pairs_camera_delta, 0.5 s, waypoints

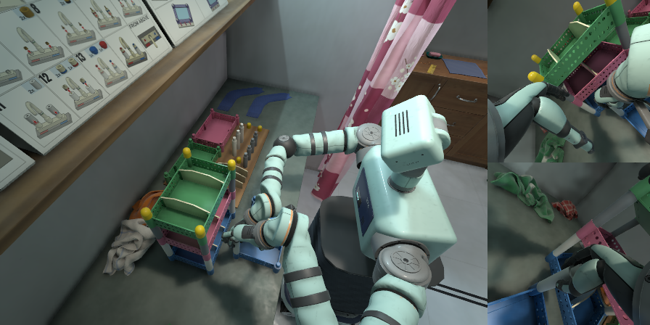R -23 276 809, -6 65 75, -94 22 -27, 18, tips 13 25 104, 20 54 105, 4 55 105. L 0 222 642, -3 65 76, 97 22 -15, 81, tips 13 10 103, 20 -89 104, 6 -90 105. Base. Camera 935, 3 -65 -76

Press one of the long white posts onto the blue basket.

R: position x=+2 y=-34 z=-36 grip=+15 thumb thumb_x=+0 thumb_y=-9 thumb_z=+0 index index_x=+0 index_y=+9 index_z=+0 middle middle_x=+0 middle_y=+9 middle_z=+0 | L: position x=+0 y=+0 z=+0 rotation rx=+0.0 ry=+0.0 rz=+0.0 thumb thumb_x=+0 thumb_y=+0 thumb_z=+0 index index_x=+0 index_y=+0 index_z=+0 middle middle_x=+0 middle_y=+0 middle_z=+0
